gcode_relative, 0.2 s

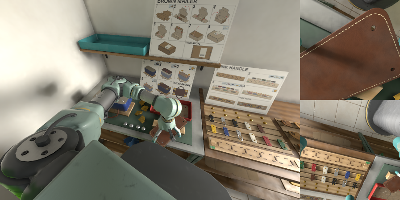R 329 -349 1117, 0 0 -100, 0 100 0, 142, tips 0 -82 147, 71 41 147, -71 41 147. L 380 106 838, 4 1 -100, -95 32 -3, 142, tips 0 88 143, 76 -44 143, -76 -44 143. Base. Camera 94 39 1404, 59 35 -72, 50 -86 0

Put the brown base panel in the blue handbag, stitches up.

T2 G91 G1 X4.5 Y-2.0 Z-0.6 A0.1 B0.1 C-1.1 S142.1
